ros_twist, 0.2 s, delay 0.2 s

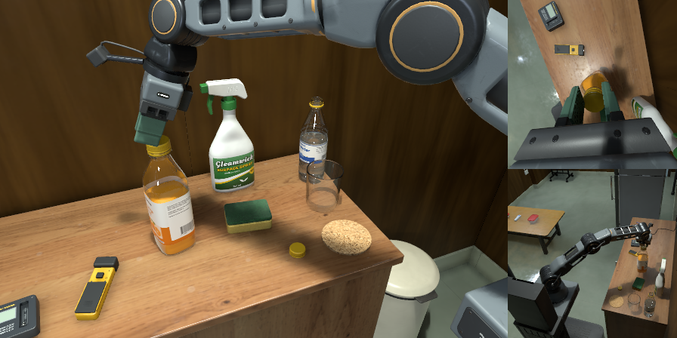R 520 -481 255, 40 -5 -91, -13 -99 -1, 31. Camera 546 108 550, -28 -78 -55, -94 35 -2

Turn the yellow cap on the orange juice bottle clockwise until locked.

twist: {linear: {x: 0.001, y: -0.002, z: 0.000}, angular: {x: 0.00, y: -0.01, z: -0.05}}
gripper: {position: 0.031}
